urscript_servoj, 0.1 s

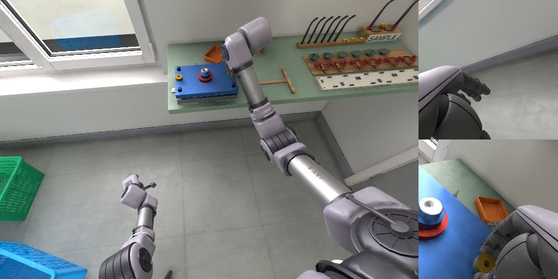R joints 43 24 89 9 -97 18, 613 -469 901, 0 -1 -100, 91 -42 0, 22, tips 15 27 124, 22 64 126, 5 64 125, -11 40 64, -27 37 57. L joints 41 -14 2 -65 -15 65, 616 80 479, 0 0 -100, -100 0 0, 96, tips 15 12 123, 26 -105 124, 5 -106 125, -16 -106 122, -40 -102 103. Torso joints 288. Base. Camera 212 -41 1384, 39 -31 -87, -62 -78 0
servoj([0.7438, 0.4188, 1.5525, 0.1534, -1.6947, 0.3127]) # right
rq_move(197) # right
set_thumb([0.015, 0.027, 0.124]) # right
set_index([0.022, 0.064, 0.126]) # right
set_middle([0.005, 0.064, 0.125]) # right
set_ring([-0.011, 0.040, 0.064]) # right
set_little([-0.027, 0.037, 0.057]) # right
servoj([0.7160, -0.2385, 0.0404, -1.1374, -0.2617, 1.1415]) # left
rq_move(0) # left
set_thumb([0.015, 0.012, 0.123]) # left
set_index([0.026, -0.105, 0.124]) # left
set_middle([0.005, -0.106, 0.125]) # left
set_ring([-0.016, -0.106, 0.122]) # left
set_little([-0.040, -0.102, 0.103]) # left
set_torso([0.288])
set_base([0.000, 0.000, 0.0000])

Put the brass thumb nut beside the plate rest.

servoj([0.7424, 0.4635, 1.5660, 0.2853, -1.6827, 0.2073]) # right
rq_move(236) # right
set_thumb([0.016, 0.040, 0.121]) # right
set_index([0.021, 0.056, 0.124]) # right
set_middle([0.005, 0.058, 0.123]) # right
set_ring([-0.011, 0.040, 0.061]) # right
set_little([-0.027, 0.037, 0.056]) # right
servoj([0.7207, -0.2369, 0.0304, -1.1525, -0.2585, 1.1580]) # left
